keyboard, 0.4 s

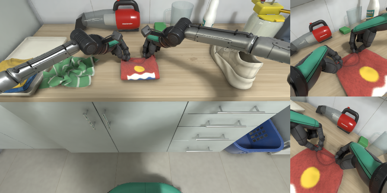R 8 389 524, -30 95 4, -26 -12 96, 0, tips 16 46 121, 23 54 124, 6 50 123, -10 40 60, -21 40 55. L -82 388 510, 40 91 12, -13 19 -97, 0, tips 17 -42 123, 22 -51 124, 6 -53 125, -10 -40 61, -21 -40 55. Base. Head 0 46. Camera 1294, 0 80 61, 100 0 0

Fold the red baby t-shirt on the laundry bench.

R> r2 s1 index 1 -1 1 middle 0 -1 0 ring -1 2 -2 little -1 1 -3 L> d1 r2 index 0 1 0 ring 0 -1 -4 little -1 -1 -3
